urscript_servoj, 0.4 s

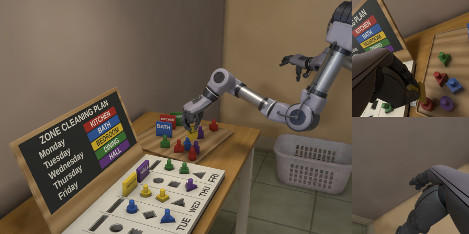R joints -13 19 128 155 49 -160, 482 -303 211, 52 -44 -74, 82 1 57, 96, tips 15 -12 123, 26 105 124, 5 106 125, -16 106 122, -40 102 103. L joints 7 18 98 -11 -81 52, 493 455 140, 2 1 -100, -64 -77 -2, 8, tips 15 -34 125, 21 -56 126, 5 -58 125, -12 -43 55, -28 -40 51. Torso joints 569. Base. Camera -393 1502 745, 63 -68 -38, -73 -68 0
servoj([-0.2332, 0.3248, 2.2387, 2.7087, 0.8603, -2.7968]) # right
rq_move(0) # right
set_thumb([0.015, -0.012, 0.123]) # right
set_index([0.026, 0.105, 0.124]) # right
set_middle([0.005, 0.106, 0.125]) # right
set_ring([-0.016, 0.106, 0.122]) # right
set_little([-0.040, 0.102, 0.103]) # right
servoj([0.1240, 0.3213, 1.7126, -0.1900, -1.4066, 0.9062]) # left
rq_move(234) # left
set_thumb([0.015, -0.034, 0.125]) # left
set_index([0.021, -0.056, 0.126]) # left
set_middle([0.005, -0.058, 0.125]) # left
set_ring([-0.012, -0.043, 0.055]) # left
set_little([-0.028, -0.040, 0.051]) # left
set_torso([0.569])
set_base([0.000, 0.000, 0.0000])

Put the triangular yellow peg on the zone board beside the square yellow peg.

servoj([-0.2333, 0.3226, 2.2387, 2.7057, 0.8597, -2.7978]) # right
servoj([0.0040, 0.5471, 1.7293, -0.0890, -1.4940, 1.2589]) # left
rq_move(255) # left
set_thumb([0.017, -0.050, 0.119]) # left
set_index([0.020, -0.046, 0.122]) # left
set_middle([0.005, -0.051, 0.122]) # left
set_ring([-0.012, -0.043, 0.056]) # left
set_little([-0.027, -0.040, 0.051]) # left
